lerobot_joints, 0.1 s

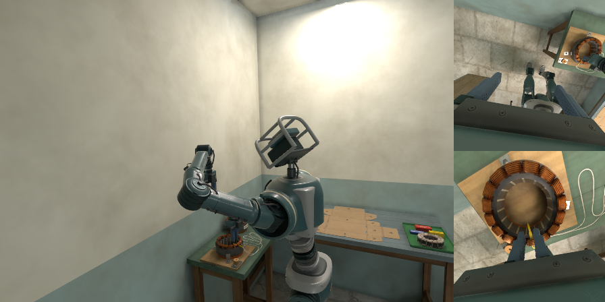R joints 53 38 -67 108 -118 97 -108, 415 -151 112, 1 0 -100, -18 -98 0, 18. L joints 127 50 -89 110 -56 108 -114, 351 201 466, 0 0 -100, 0 -100 0, 110. Torso joints 467. Base. Camera -259 1061 791, 50 -86 -11, -87 -49 -5
{"right_j1.pos": 52.7, "right_j2.pos": 38.2, "right_j3.pos": -66.6, "right_j4.pos": 107.8, "right_j5.pos": -118.1, "right_j6.pos": 96.6, "right_j7.pos": -107.6, "right_grip.pos": 16, "left_j1.pos": 126.8, "left_j2.pos": 49.7, "left_j3.pos": -89.0, "left_j4.pos": 110.4, "left_j5.pos": -56.4, "left_j6.pos": 107.9, "left_j7.pos": -113.7, "left_grip.pos": 100, "t1.pos": 467.4, "forward.pos": 0.0, "left.pos": 0.0, "turn_left.pos": 0.0}

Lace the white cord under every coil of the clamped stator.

{"right_j1.pos": 51.9, "right_j2.pos": 38.1, "right_j3.pos": -67.3, "right_j4.pos": 107.0, "right_j5.pos": -119.1, "right_j6.pos": 95.4, "right_j7.pos": -108.0, "right_grip.pos": 16, "left_j1.pos": 126.8, "left_j2.pos": 49.7, "left_j3.pos": -89.0, "left_j4.pos": 110.3, "left_j5.pos": -56.4, "left_j6.pos": 107.9, "left_j7.pos": -113.7, "left_grip.pos": 100, "t1.pos": 467.4, "forward.pos": 0.1, "left.pos": 0.0, "turn_left.pos": 0.0}
